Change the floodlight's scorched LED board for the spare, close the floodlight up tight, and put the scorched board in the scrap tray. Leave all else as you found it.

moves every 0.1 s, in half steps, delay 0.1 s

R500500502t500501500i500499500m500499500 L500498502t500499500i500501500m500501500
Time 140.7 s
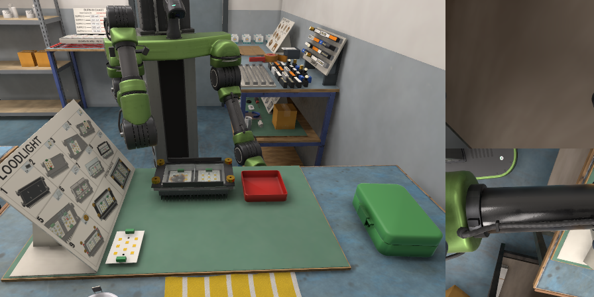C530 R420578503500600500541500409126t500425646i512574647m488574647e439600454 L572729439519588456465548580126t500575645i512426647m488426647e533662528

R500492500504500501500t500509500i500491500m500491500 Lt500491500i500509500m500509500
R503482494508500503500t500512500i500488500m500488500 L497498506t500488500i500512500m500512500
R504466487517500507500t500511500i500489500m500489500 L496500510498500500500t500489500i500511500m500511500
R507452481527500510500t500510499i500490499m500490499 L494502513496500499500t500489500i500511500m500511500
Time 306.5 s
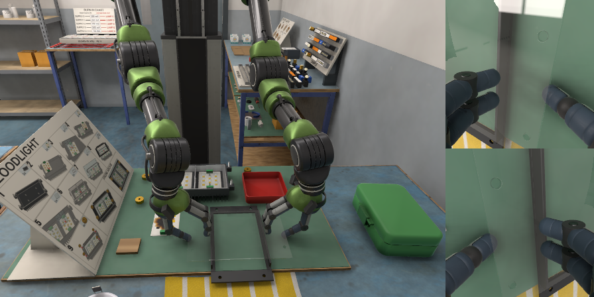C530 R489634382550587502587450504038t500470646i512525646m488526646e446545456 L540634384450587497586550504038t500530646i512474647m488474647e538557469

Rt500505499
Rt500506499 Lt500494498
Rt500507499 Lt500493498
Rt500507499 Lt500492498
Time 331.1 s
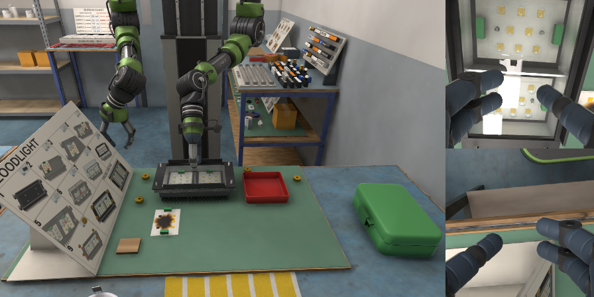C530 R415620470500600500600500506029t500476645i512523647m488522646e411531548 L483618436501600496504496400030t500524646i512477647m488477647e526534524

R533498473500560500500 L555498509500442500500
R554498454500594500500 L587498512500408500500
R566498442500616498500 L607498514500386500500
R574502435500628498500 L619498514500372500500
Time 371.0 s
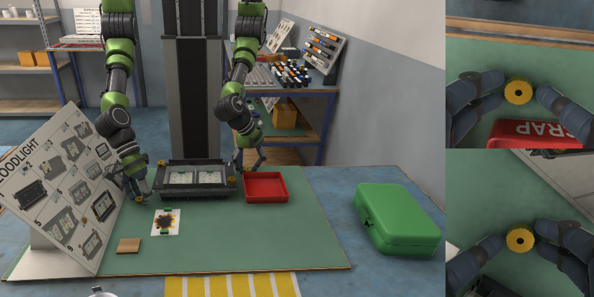C530 R443637418501600500426501567028t500477645i512522647m488522647e421531500 L527637459500600500600500505029t500523646i512478647m488477647e528534528

hold
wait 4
R502498500
hold
hold
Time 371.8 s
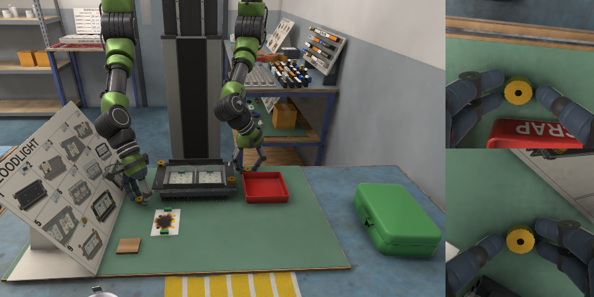C530 R443637418501600500426501567028t500477645i512522647m488522647e421531500 L527637459500600500600500505029t500523646i512478647m488477647e528534528

hold
Rt500504500i500496500m500495500 Lt500495500i500505500m500506500
Ri500495500 Lt500494500i500506500
Rt500504500i500495500m500494500 Lt500494500i500506500m500507500
Rt500504500i500495500m500496500 Lt500497499i500503499m500503499
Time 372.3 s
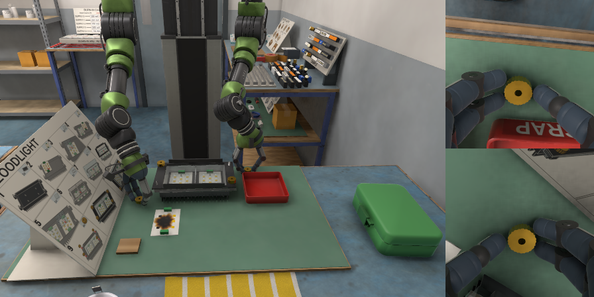C530 R443637418501600500426501567022t500480645i512519647m488519647e421531499 L527637459500600500600500505022t500520646i512481647m488481647e528534528

Rt500503499i500497499m500497499 Lt500493497i500505498m500506498
Rt500508496i500494497m500493497 Lt500488495i500509497m500510496
Rt500514494i500490495m500489495 Lt500487494i500510496m500511495
Rt500514494i500489496m500489496 Lt500487495i500510496
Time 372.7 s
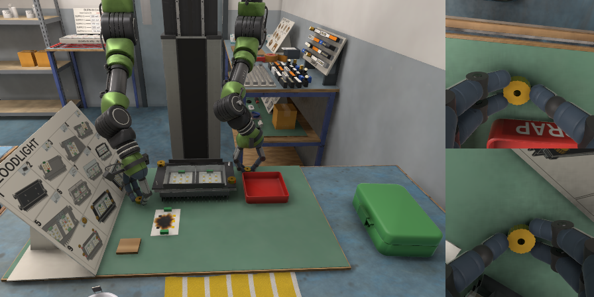C530 R443637418501600500426501567017t500482645i512517646m488516647e421531499 L527637459500600500600500505017t500517645i512483647m488483647e528534528

Rm500489496 L500498502t500487495i500512496m500512496
R500490502 L500490502t500487495
R500476502 L500476502
R500446500i500489496 L500450502t500486495
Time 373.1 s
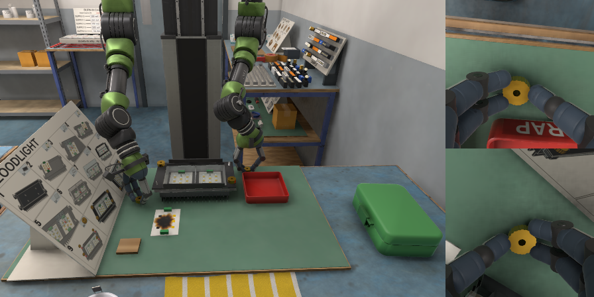C530 R443637418501600500426501567015t500483644i512516646m488515646e421531500 L527636459500600500600500505015t500516644i512484646m488484646e529534528

R500420500500498500500 L500424502500498500500
R500404502500486502500 L498408502500488500500
R501406504500468502500 L496406499500472502500
R503428505502438502500 L492426499500442502500
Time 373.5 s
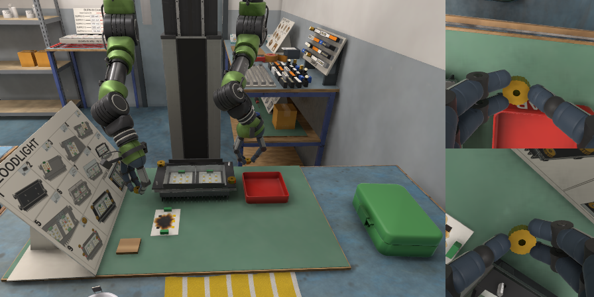C530 R443625417501600499424501565015t500483644i512516646m488515646e420533507 L527625459500600500600500507015t500516645i512484647m488484647e530534534

R508454503502410500500 L489452494497414504500i500513495m500513495
R510476502502388500500 L483476491495392505500
R512490502502376500500 L483490491493382507500
R512496504500370500500 L483496493488378508500
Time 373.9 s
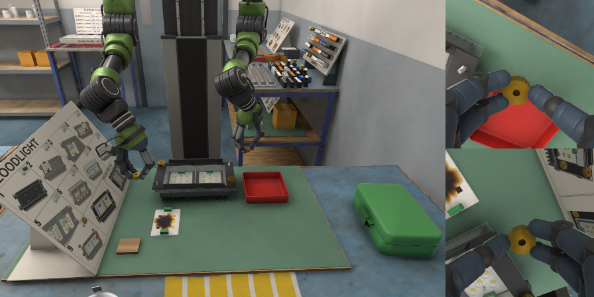C530 R444615418499600500403499523015t500483644i512516646m488515646e420532504 L525615458499600497586503550015t500516645i512484647m488484646e529534531

R511498506500368500500 L484498497484376512500
R513496508500368500500 L484498497488372510500
R513496508502368500500 L482498497494368509500
R513496506502370502500 L483498493505370509500
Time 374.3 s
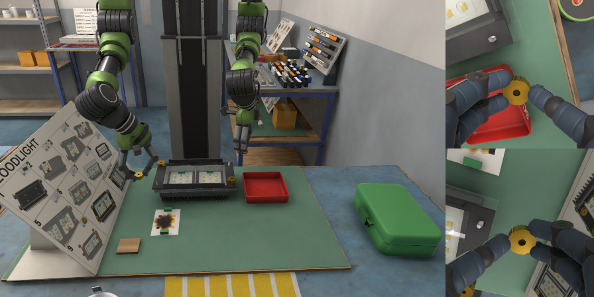C530 R446615418499600498415498447015t500483644i512516646m488515646e422528491 L522615456498599488528512595015t500516645i512484647m488484646e529534529

R512498504500370502500 L481498491511372508500
R512498504500370502500 L482498489515374507500
R511498506500368500500 L481498491513374504500
R511498508500368500500 L483498495508374503500
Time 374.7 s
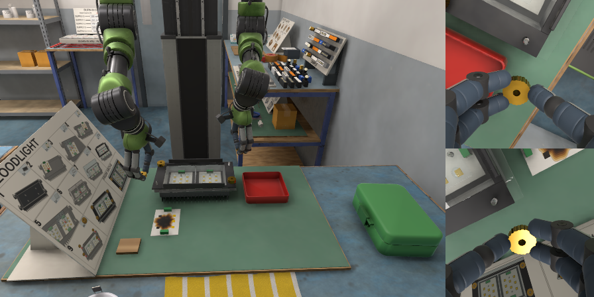C530 R448615419500600497479497402015t500483644i512516646m488515646e427523481 L519615454502600492452508587015t500516645i512484647m488484646e528534527

R511498508500370500500 L483498495502372500500
R511498508500370500500 L482498497500372500500
R511498506498370500500 L481498495498372500500
R509498508498368500500 L481500495498372498500
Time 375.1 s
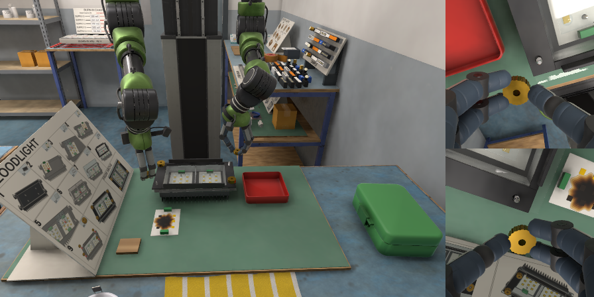C530 R450615420502600497555496417015t500483644i512516646m488515646e433523481 L516615453505600499404505529015t500516645i512484647m488484646e528534532

R509498506498368500500 L481500493498374498500
R509498506500368500500 L483498493498378498500
R509498506500370500500 L483498493498386500500
R509498508500370498500 L485498495498404500500
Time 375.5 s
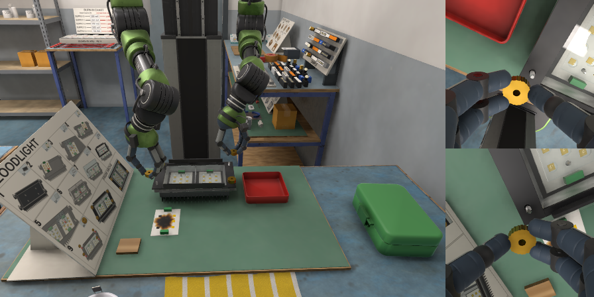C530 R452615420505600499598495482015t500483644i512516646m488515646e433527491 L513615452506600504412507454015t500516645i512484647m488484646e529533541

R509498508500370498500 L487498496500424500500
R509498506500368498500 L490498496500452500500
R509500506500370500500
R509500506500374498500
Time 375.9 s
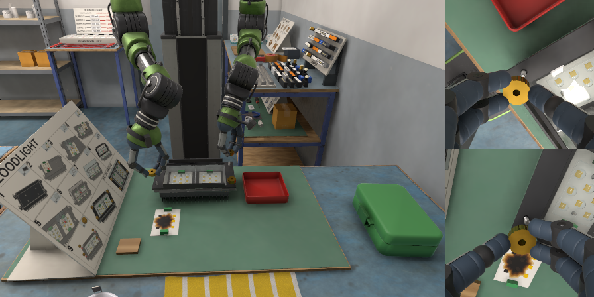C530 R454615421505600504581494558015t500483644i512516646m488515646e429531503 L510615451503600506444507417015t500516645i512484647m488484646e531533543

R507500505498382498500
R506498503498394498500
R506498503498412500500
R504498501498444500500
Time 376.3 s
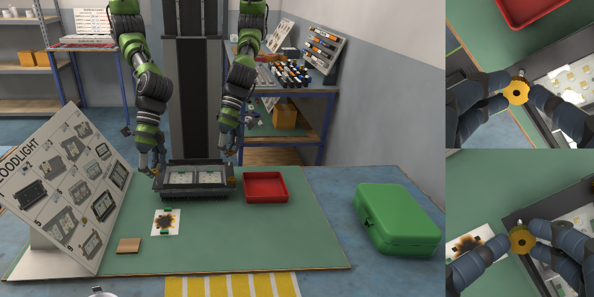C530 R456615422501600507521493597015t500483644i512516646m488515646e424533511 L510615450503600506447507415015t500516645i512484647m488484646e531533543

R502498502
hold
hold
hold
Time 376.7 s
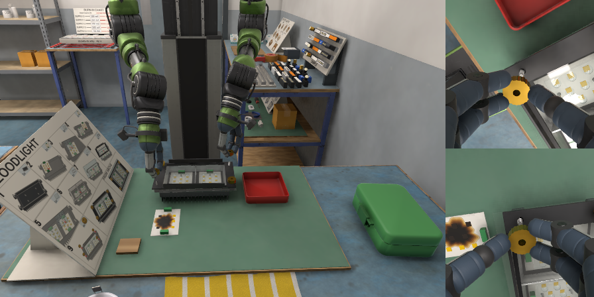C530 R456615422500600506497494600015t500483644i512516646m488515646e423533512 L510615450503600506447507416015t500516645i512484647m488484646e531533543

R500498502500500500500
R500502502t500512496m500488495 L500502502
R497518504502500500500 L498518502
R497536506 L496536501498500498500
R497544506 L496542499
R497540504 L498538502
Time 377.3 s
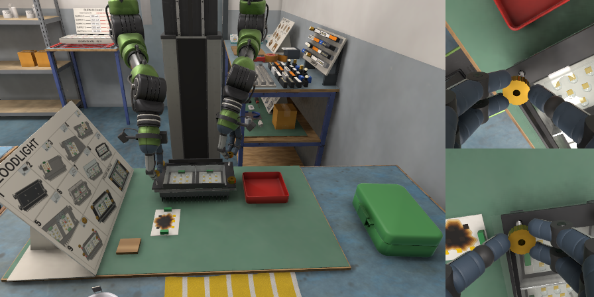C530 R456617422500600507497493600015t500483644i512516646m488515646e423533511 L510618450504600506447507415015t500516645i512484647m488484646e531533543

R498524502500498500500 L500524502
R500512502
hold
R497500504500500500500
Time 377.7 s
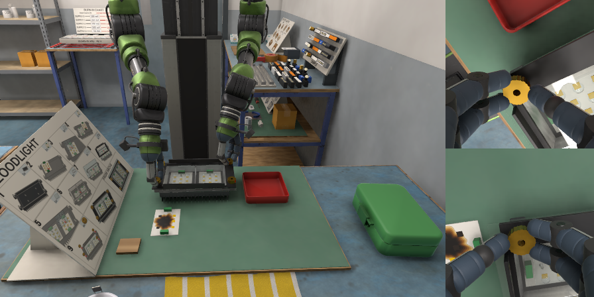C530 R456623422500600507496493600015t500483644i512515646m488515646e424533509 L510623450504600506447507416015t500516645i512484646m488484646e531533541

hold
R497500504500506500500 L499500504500506500500
R497498504500536500500 L501500504500534502500
R497498506498568500500 L501498504498568502500
